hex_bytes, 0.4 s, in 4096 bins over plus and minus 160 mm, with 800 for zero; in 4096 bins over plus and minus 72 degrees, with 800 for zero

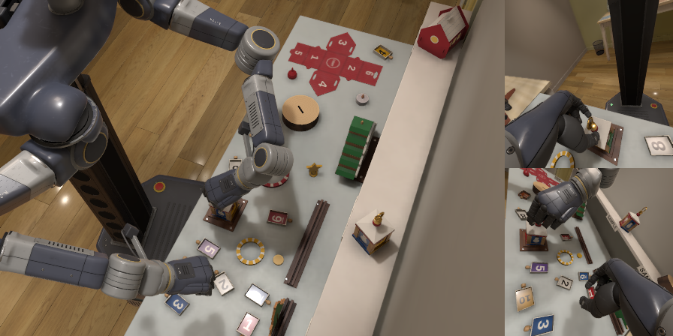R -168 1056 347, 0 100 0, 93 0 36, 8, tips 15 30 124, 16 62 125, 6 44 74, -10 40 66, -21 39 60. L -128 1096 588, -9 96 25, 94 0 33, 18, tips 15 -24 124, 15 -70 125, 6 -44 71, -10 -40 65, -21 -39 58. Base. Camera 1208, -4 86 51, 100 4 0

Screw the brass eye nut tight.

800800800800800800EC480080080080080080080080080080080080080080080080780B80D800800800D038008008008008008008018058188007FC8127FE801812800800800
